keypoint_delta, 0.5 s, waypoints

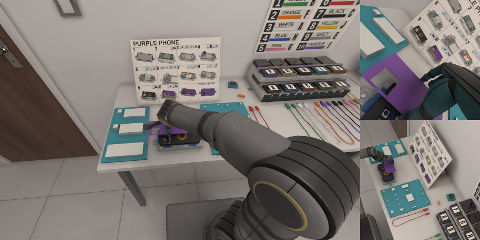R -46 497 414, 0 100 2, -8 -2 100, 47, tips 13 -2 105, 13 80 106, 5 37 55. Base. Head -5 48. Camera 556, 0 74 67, 100 0 0

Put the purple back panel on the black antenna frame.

R546510473499498511501500481t500507501i500493501m500500500 E499500
